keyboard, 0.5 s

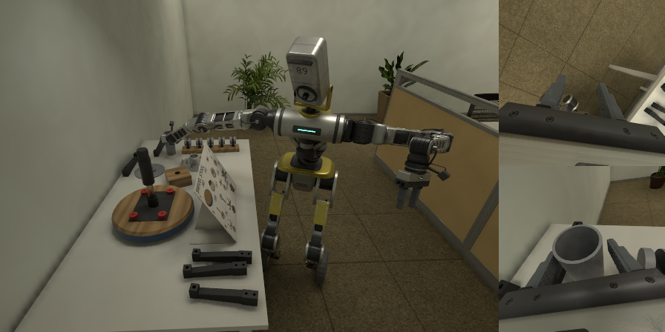R -513 728 1597, -39 39 83, 91 0 42, 82. L 549 585 740, -9 96 -27, -91 -19 -36, 52. Base. Camera 839, 0 51 86, 100 -1 0

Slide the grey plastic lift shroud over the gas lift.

R> x15
